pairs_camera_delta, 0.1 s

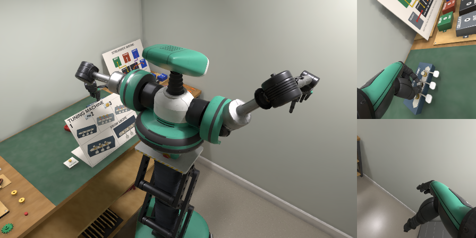R 564 -70 1210, -5 78 62, 50 -52 69, 96, tips 15 -12 123, 21 106 124, 4 106 125, -13 107 122, -28 104 102. L -575 -131 1776, -5 79 62, 18 61 -77, 0, tips 14 -37 124, 16 -59 125, 7 -44 70, -10 -40 63, -21 -40 56. Base. Camera 1092, 5 -78 -62

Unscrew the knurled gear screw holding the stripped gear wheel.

R: position x=+0 y=+0 z=+0 | L: position x=+1 y=+1 z=+0 rotation rx=+0.3 ry=-5.5 rz=-4.4 thumb thumb_x=+3 thumb_y=-15 thumb_z=-6 index index_x=+2 index_y=+15 index_z=-6 middle middle_x=+0 middle_y=+0 middle_z=-2 ring ring_x=+0 ring_y=+0 ring_z=-3 little little_x=+0 little_y=+0 little_z=-2 | base forward=+0 left=+0 turn_left=+0.0
